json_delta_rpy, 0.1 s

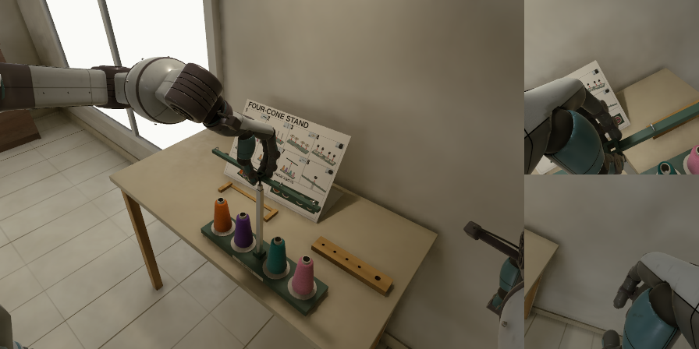R 776 -497 242, -1 -1 -100, 100 0 -1, 20, tips 24 30 133, 25 87 135, 9 54 93. L 574 -8 321, 2 -16 -99, -99 -16 0, 17, tips 21 -40 153, 33 -77 154, 9 -76 155. Base. Camera 204 -492 789, 49 62 -61, 79 -61 1

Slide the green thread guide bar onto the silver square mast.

{"left": {"position": {"x": 0.6, "y": 0.4, "z": -1.1}, "rotation": {"roll": 0.4, "pitch": -0.3, "yaw": 0.5}, "grip": 0.01}}
